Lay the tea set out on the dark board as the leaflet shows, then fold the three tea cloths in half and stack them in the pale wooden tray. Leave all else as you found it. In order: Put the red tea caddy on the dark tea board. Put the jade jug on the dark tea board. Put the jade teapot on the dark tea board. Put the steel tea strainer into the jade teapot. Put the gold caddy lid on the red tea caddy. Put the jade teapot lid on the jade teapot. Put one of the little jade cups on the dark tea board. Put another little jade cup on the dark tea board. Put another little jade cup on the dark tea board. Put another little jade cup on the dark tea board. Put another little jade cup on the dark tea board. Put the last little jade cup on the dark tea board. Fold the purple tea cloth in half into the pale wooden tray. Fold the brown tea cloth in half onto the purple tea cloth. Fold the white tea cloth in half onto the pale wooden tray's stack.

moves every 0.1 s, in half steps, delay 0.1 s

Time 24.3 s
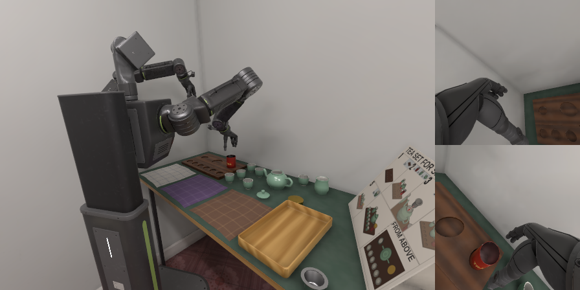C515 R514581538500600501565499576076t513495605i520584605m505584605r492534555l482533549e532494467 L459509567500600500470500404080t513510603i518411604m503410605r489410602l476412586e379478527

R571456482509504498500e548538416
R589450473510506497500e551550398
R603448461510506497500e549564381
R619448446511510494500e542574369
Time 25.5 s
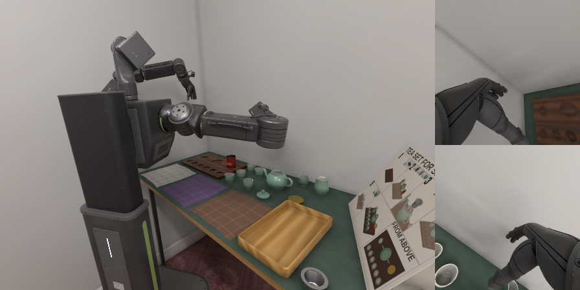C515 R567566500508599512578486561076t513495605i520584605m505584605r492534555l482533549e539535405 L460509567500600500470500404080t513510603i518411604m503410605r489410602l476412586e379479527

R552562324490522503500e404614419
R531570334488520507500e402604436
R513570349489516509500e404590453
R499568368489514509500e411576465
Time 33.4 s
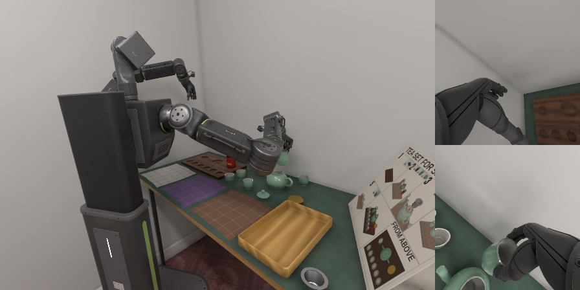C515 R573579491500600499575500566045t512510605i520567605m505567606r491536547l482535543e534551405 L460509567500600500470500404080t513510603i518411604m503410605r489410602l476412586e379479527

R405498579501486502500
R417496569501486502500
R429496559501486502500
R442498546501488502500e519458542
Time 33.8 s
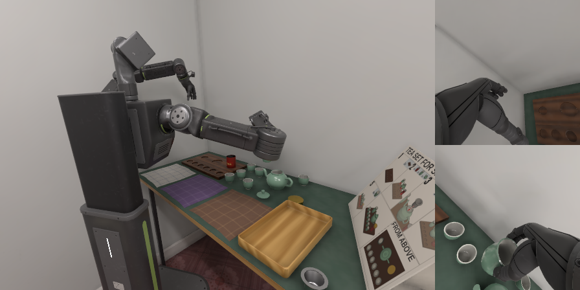C515 R558579505500600499569500572045t512510605i520567605m505567606r491536547l482535543e540541412 L460509567500600500471500404080t513510603i518411604m503410605r489410602l476412586e379479527

R437500550501486502500e504526551
R426498564501482502500t502516498m500492498r500501500
R412496578501478502500
R404494588503478500500e482580601
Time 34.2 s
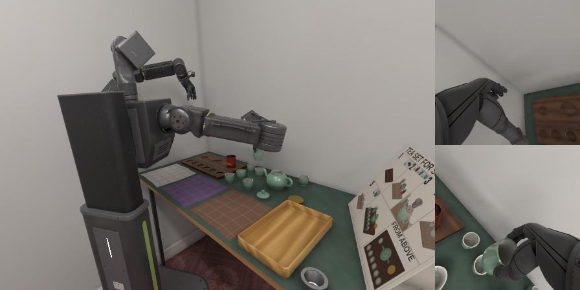C515 R549579513500600499564501577045t512510605i520567605m505567606r491536547l482535543e542541420 L460509567500600500470500404080t513510603i518411604m503410605r489410602l476412586e379479527

R401494587502478499500e488544601
R404492585502478499500e492512600
R407492582502478499500e492496597
R409494581501476502500e488494595
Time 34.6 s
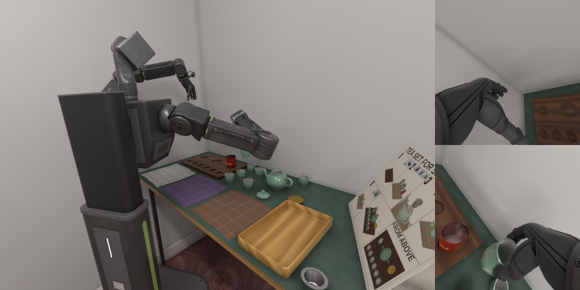C515 R533579529500600499553500585045t513510605i520567605m505567605r491536547l482535543e540551437 L460509567500600500471500404080t513510603i518411604m503410605r489410602l476412586e379479527

R409496581501476502500e480498598
R410498583501476502500e473504595
R408500584501478502500e464508595
R408504584503480500500e456512594
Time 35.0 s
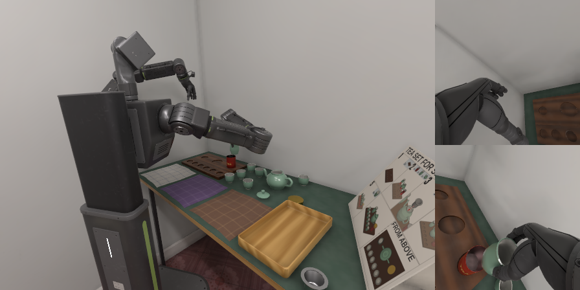C515 R517579545500600499540501592045t513510605i520567605m505567605r491536547l482535543e536551457 L460509567500600500471500404080t513510603i518411604m503410605r489410602l476412586e379479527

R410506583503482500500
R411508584503482500500
R411510584501482502500e441506588
R411514584501482502500e444488586
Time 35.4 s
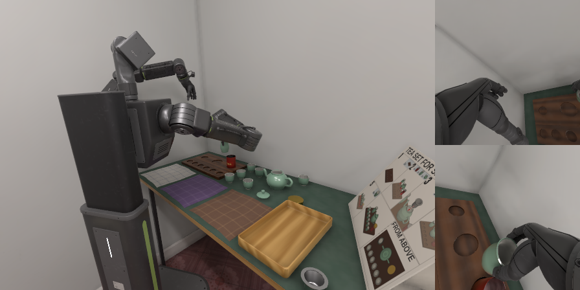C515 R502580559500600499529500596045t513510605i520567605m505567605r491536547l482535543e528553473 L460509567500600500471500404080t513510603i518411604m503410605r489410602l476412586e379478527

R411514584501484502500t500517498e448464585
R414514584503484500500e443464581
R414514584503484500500e430474579
R416516583503484500500
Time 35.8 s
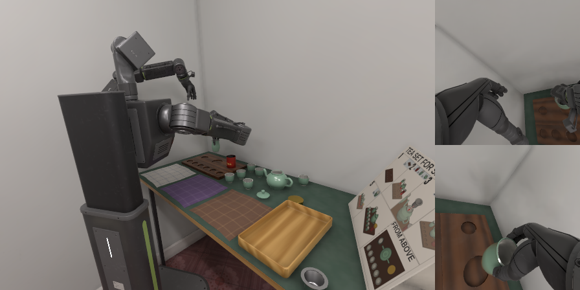C515 R490582572500600499521501598045t513510605i520567605m505567605r491536547l482535543e521549484 L460509567500600500471500404080t513510603i518411604m503410605r489410602l476412586e379478527

R416518583501482502500
R417524582501482502500
R430538569501484502500
R449552548
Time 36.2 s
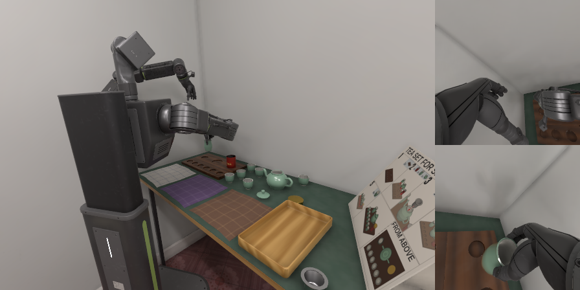C515 R476585587501600499510501599045t513510605i520567605m505567605r491536547l482535543e507546496 L459509567500600500471500404080t513510603i518411604m503410605r489410602l476412586e379478527

R471558524
R489552509
R497538500
hold
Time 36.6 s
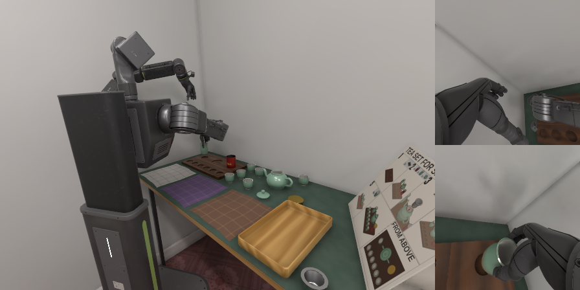C515 R470593594501600499506501600045t513510605i520567605m505567605r491536547l482535543e497548501 L459509567500600500470500404080t513510603i518411604m503410605r489410602l476412586e379478527

hold
hold
hold
hold
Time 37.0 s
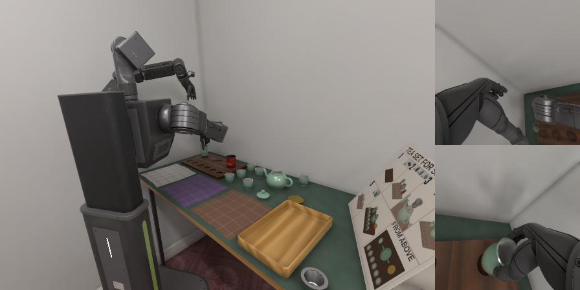C515 R470596594500600500506500600045t513510605i520567605m505567605r491536547l482535543e496550500 L459509567500600500470500404080t513510603i518411604m503410605r489410602l476412586e379478527

hold
R500498497
R502498496
hold
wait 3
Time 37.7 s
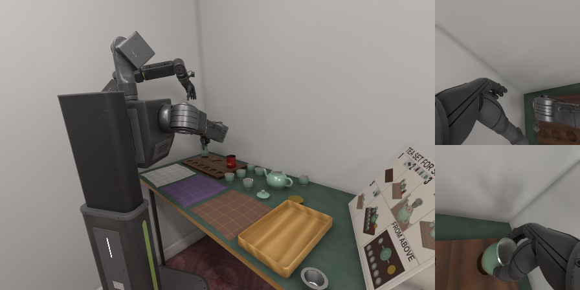C515 R470596594500600500506500600045t513510605i520567605m505567605r491536547l482535543e496550500 L459509567500600500470500404080t513510603i518411604m503410605r489410602l476412586e379478527

R499500498
R497506497
R499510496
R499512496
R499512496
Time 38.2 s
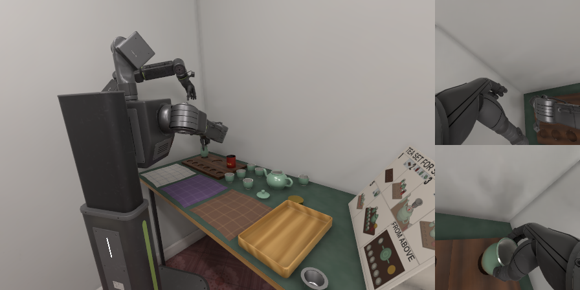C515 R470598594500600500506500600045t513510605i520567605m505567605r491536547l482535543e496550500 L459509567500600500470500404080t513510603i518411604m503410605r489410602l476412586e379478527

R497510497
R499508498
R499506498
R500506497
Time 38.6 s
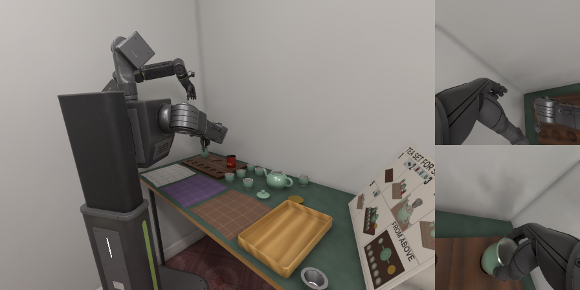C515 R470600594500600500506500600045t513510605i520567605m505567605r491536547l482535543e496551500 L459509567500600500470500404080t513510603i518411604m503410605r489410602l476412586e379478527

R500506497
R500506497
R497506497
R497508497
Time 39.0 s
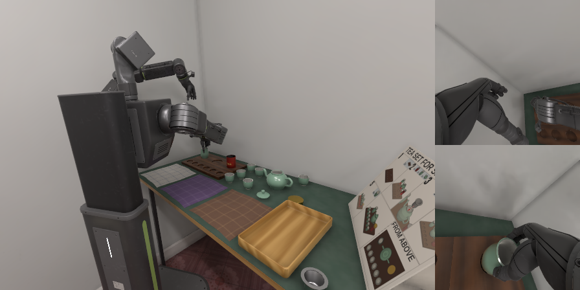C515 R470601594500600500506500600045t513510605i520567605m505567605r491536547l482535543e495552500 L459509567500600500470500404080t513510603i518411604m503410605r489410602l476412586e379478527

R497508497
R500506497
R500508497
R500498497
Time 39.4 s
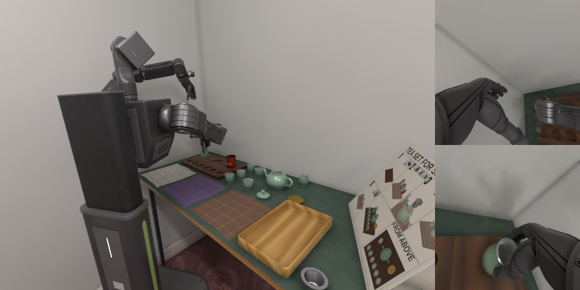C515 R470602594500600500506500600045t513510605i520567605m505567605r491536547l482535543e495552500 L459509567500600500470500404080t513510603i518411604m503410605r489410602l476412586e379478527

hold
hold
hold
hold
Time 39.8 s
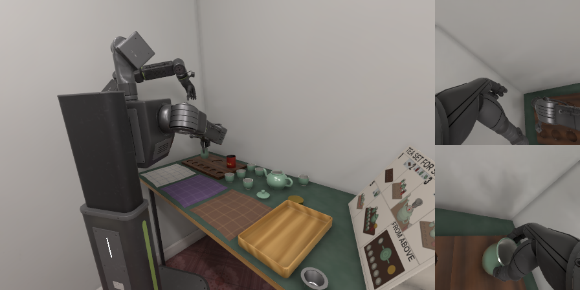C515 R470602594500600500506500600045t513510605i520567605m505567605r491536547l482535543e495552500 L459509567500600500470500404080t513510603i518411604m503410605r489410602l476412586e379479527

hold
Rt500508499i500496499m500496499
Rt500499500i500499500m500499500
Ri500501500m500501500
Rt500499500i500502500m500502500
Rt500499500i500503500m500503500
Rt500498500i500503500m500503500
Rt500492500i500508500m500508500r500498502l500500501
Rt500490500i500511500m500512500r500499503l501498503
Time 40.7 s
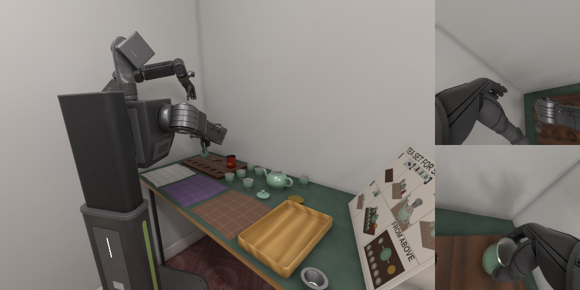C515 R470602594500600500506500600052t513506605i520571605m505571605r491536547l482535543e495552500 L459509567500600500470500404080t513510603i518411604m503410605r489410602l476412586e379478527

Rr500498506l500498504
Rm500505500r500500504l500499502
Rr500500502l500500501
Rr500500502l501500501
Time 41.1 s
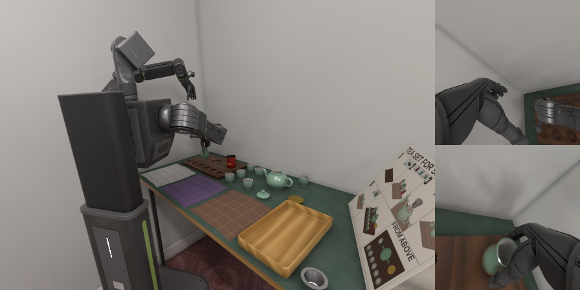C515 R470602594500600500506500600072t512497605i520581605m505582605r491534553l482533547e495552500 L459509567500600500470500404080t513510603i518411604m503410605r489410602l476412586e379478527

hold
Rl500500501
Rr500500502l500500501
Rl500500501
Rl500500501
Rl500500502
R499496498
R499486498
R500470497
R501448494
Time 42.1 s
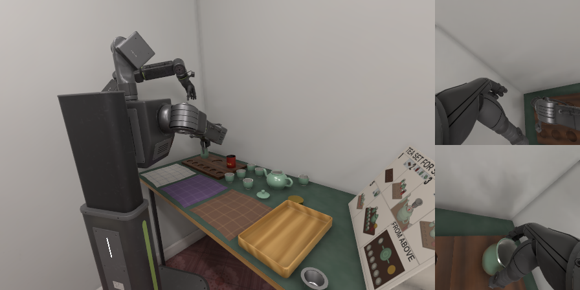C515 R470602594500600500506500600072t512497605i520581605m505582605r492534556l482533550e495552500 L459509567500600500470500404080t513510603i518411604m503410605r489410602l476412586e379478527

R507432489
R526434465500506500500
R547448440500510500500
R567468418500514500500
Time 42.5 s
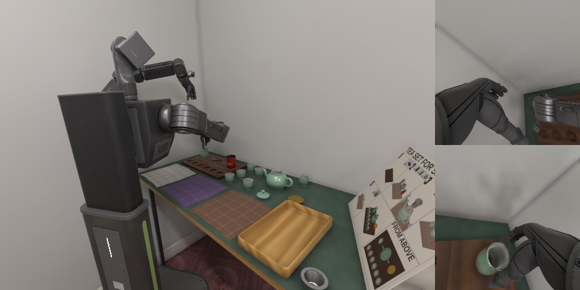C515 R471592592500600500507500600072t512497605i520581605m505582605r492534556l482533550e499549499 L459509567500600500470500404080t513510603i518411604m503410605r489410602l476412586e379478527

R577484405500516500500e599510431
R582492401500516500500
R582498398498516501500
R582498398498516501500
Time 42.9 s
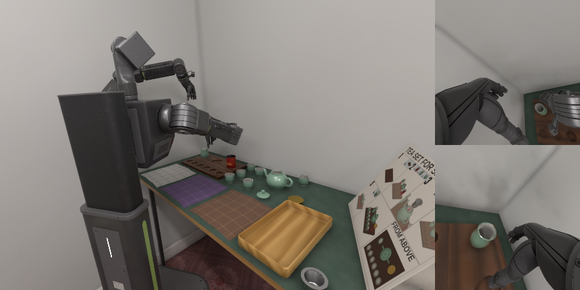C515 R483588578500600501516499599072t512497605i520581605m505582605r492534556l482533550e515551488 L459509567500600500470500404080t513510603i518411604m503410605r489410602l476412586e379479527

R582498398497516500500e579486414
R582498398497516500500e578472412
R583498400497516500500e571470407
R582500401498514501500e563472404
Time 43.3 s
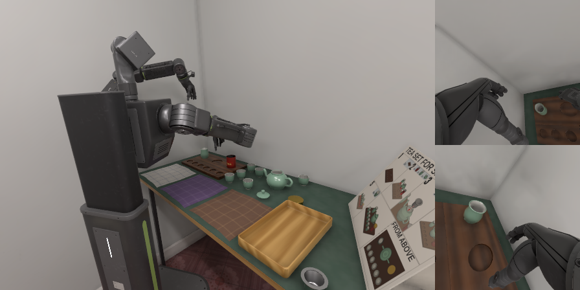C515 R496588561500600501525499597072t512497605i520581605m505582605r492534556l482533550e529550473 L460509567500600500470500404080t513510603i518411604m503410605r489410602l476412586e379478527

R582500401498514501500
R580500400497514500500
R582498398497516500500
R582500398497514500500
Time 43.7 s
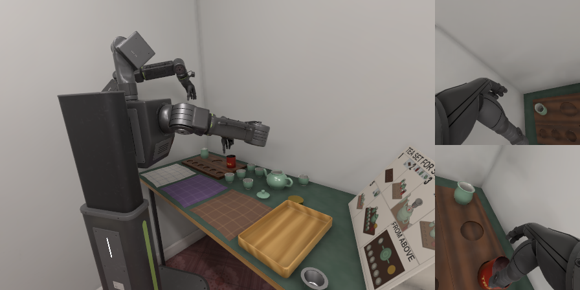C515 R510588545500600501533499594072t512497605i520581605m505582605r492534556l482533550e539545455 L460509567500600500470500404080t513510603i518411604m503410605r489410602l476412586e379478527

R583500400498514501500
R582500401500514500500
R582500401500514500500
R582500401499514498500
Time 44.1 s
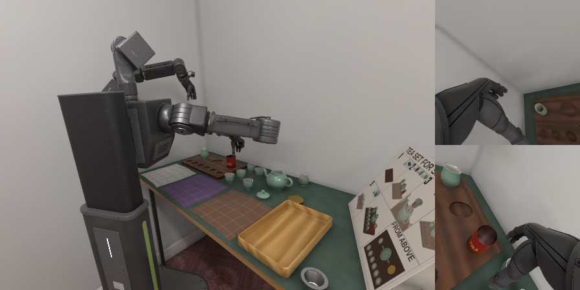C515 R523588528500600501540499591072t512497605i520581605m505582605r492534556l482533550e544538436 L460509567500600500470500404080t513510603i518411604m503410605r489410602l476412586e379479527

R582500401497512500500
R582500401497512500500
R582500401498512501500
R582500401500514500500
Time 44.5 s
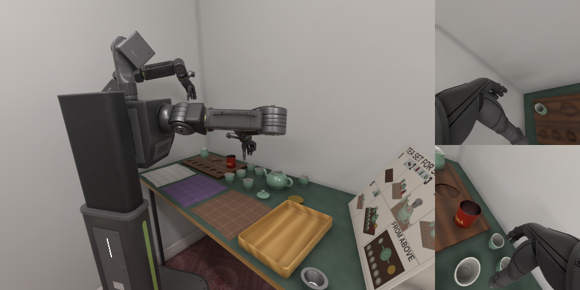C515 R539588509500600500548500588072t512497605i520581605m505582605r492534556l482533550e543522415 L460509567500600500470500404080t513510603i518411604m503410605r489410602l476412586e379479527

R580500402500514500500
R580500402500512500500
R580500402499512498500
R574500410499512498500
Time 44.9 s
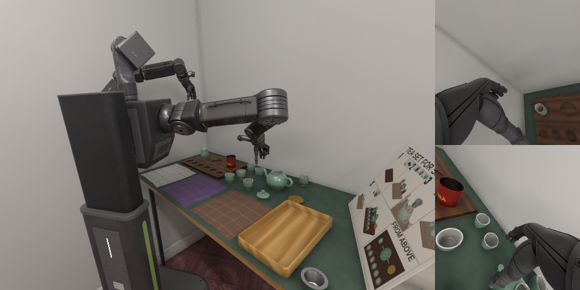C515 R550589494500600501554500584072t512497605i520581605m505582605r492534556l482533550e540512406 L460509567500600500470500404080t513510603i518411604m503410605r489410602l476412586e379479527

R564500421499510498500
R548500439500508500500
R534498456500506500500
R518498475
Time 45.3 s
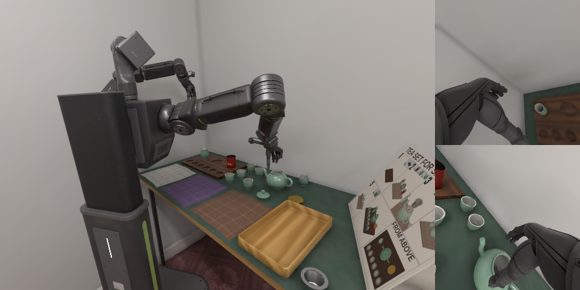C515 R562589481500600501559500581072t512497605i520581605m505582605r492534556l482533550e535504400 L460509567500600500470500404080t513510603i518411604m503410605r489410602l476412586e379479527

hold
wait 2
R499498498
hold
Rt500499500i500502500
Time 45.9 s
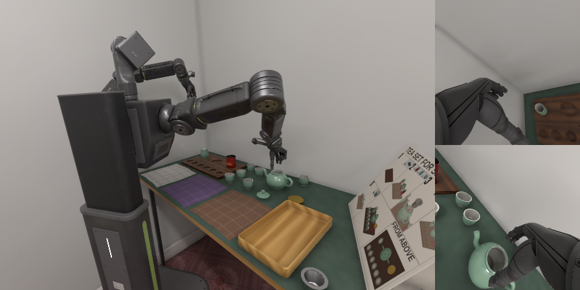C515 R564589478500600500560500580072t512497605i520581605m505582605r492534556l482533550e534502399 L460509567500600500470500404080t513510603i518411604m503410605r489410602l476412586e379479527

Rt500493498i499510496m500505498r500499504l501500501
Rt500483493i498519491m500515494r499506523l501499512
Rt499477489i498523488m499522491r496538541l497517534
Rt499480488i498519488m498521490r498566531l493553532
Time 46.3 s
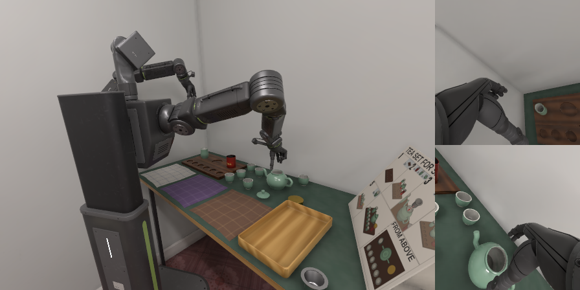C515 R564589478500600500560500580081t513486601i519595600m505591602r491535571l483531558e534502399 L460509567500600500470500404080t513510603i518411604m503410605r489410602l476412586e379479527

Rt500488491i499511492m499514492r499565510l491571506
Rt501495495m499508494l494555486
Rt501498497r501515494l499525483
Rr500509495l500507492
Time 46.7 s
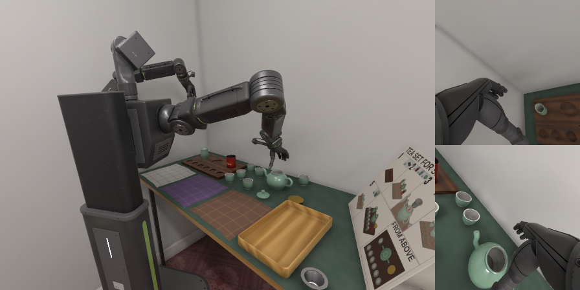C515 R564589478500600500560500580081t513469590i518610590m503610592r489605592l474603573e534502399 L460509567500600500470500404080t513510603i518411604m503410605r489410602l476412586e379479527

R499502498r500506496
R500508500
R503516500
R504526502
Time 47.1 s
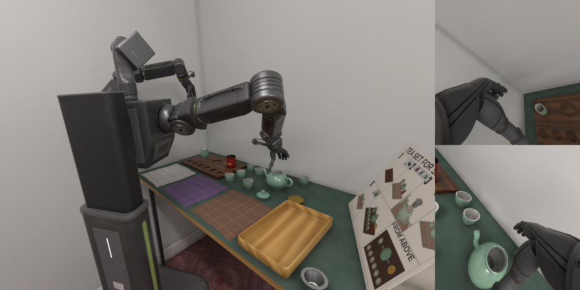C515 R565590478500600500560500580081t513469589i518610590m503610591r489611588l474603572e534503399 L460509567500600500470500404080t513510603i518411604m503410605r489410602l476412586e379479527

R506536501
R504546502
R503550500
R500548500
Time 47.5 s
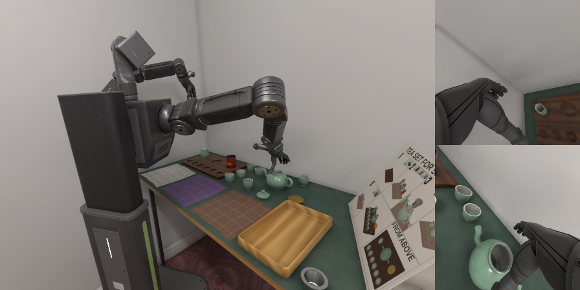C515 R566597478500600500560500580081t513469589i518610590m503610591r489611588l474603572e536507401 L460509567500600500470500404080t513510603i518411604m503410605r489410602l476412586e379479527

R499540498
R496530498
R497518500
R497508500
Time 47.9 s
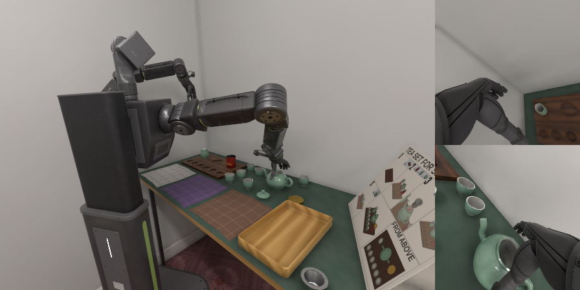C515 R566603478500600500560500580081t513469589i518610590m503610591r489611588l474603572e538511403 L460509567500600500470500404080t513510603i518411604m503410605r489410602l476412586e379479527

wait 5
R497498500
hold
hold
R496500498
R496504498
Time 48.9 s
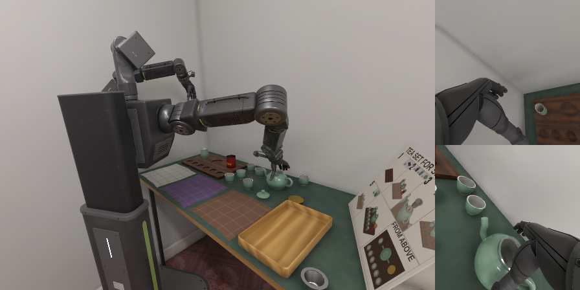C515 R566604478500600500560500580081t513469589i518610590m503610591r489611588l474603572e539512403 L460509567500600500470500404080t513510603i518411604m503410605r489410602l476412586e379479527

R496510498
R497512500
R497514500
R497514500
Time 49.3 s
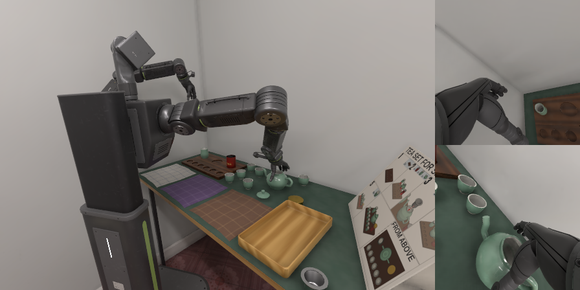C515 R566606478500600500560500580081t513469589i518610590m503610591r489611588l474603572e539514404 L460509567500600500470500404080t513510603i518411604m503410605r489410602l476412586e379479527

R499512498
R499512498
R499512498
R497514500
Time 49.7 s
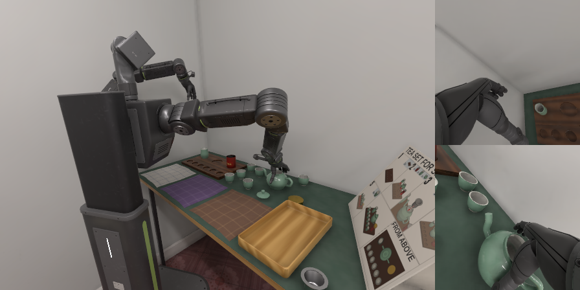C515 R566608478500600500560500580081t513469589i518610590m503610591r489611588l474603572e539515405 L460509567500600500470500404080t513510603i518411604m503410605r489410602l476412586e379479527

R497514500
R497512500
R496510498
hold
